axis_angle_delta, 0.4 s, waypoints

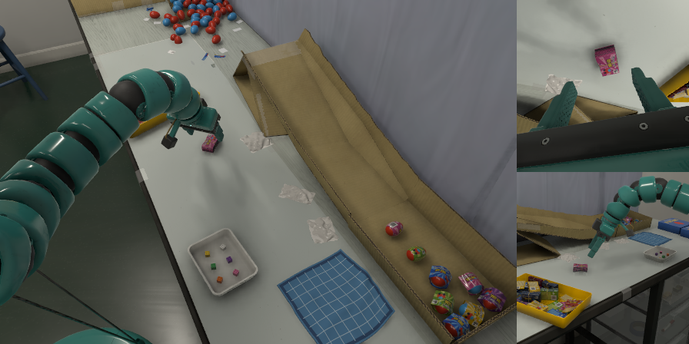R 566 266 83, 33 33 -88, -70 71 0, 72. Camera 349 -479 732, 31 62 -72, 89 -45 -1

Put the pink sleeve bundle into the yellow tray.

position: -0.4 0.7 0.0; rotation: 0.57 -0.30 0.77 0.6
